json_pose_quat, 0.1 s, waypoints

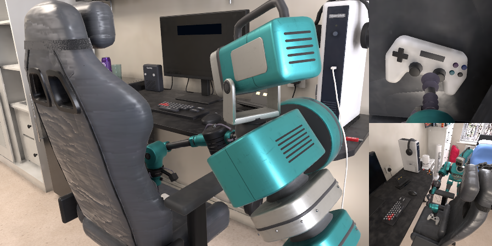R 637 -154 566, 0 0 -100, -35 94 0, 40. Camera -215 556 1203, 66 -69 -30, -73 -68 -6
{"arm": {"position": [0.637, -0.154, 0.566], "rotation": [0.001, -0.175, 0.984, -0.002], "gripper": 0.040}}

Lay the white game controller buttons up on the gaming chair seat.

{"arm": {"position": [0.650, -0.154, 0.606], "rotation": [0.002, -0.181, 0.984, -0.003]}}
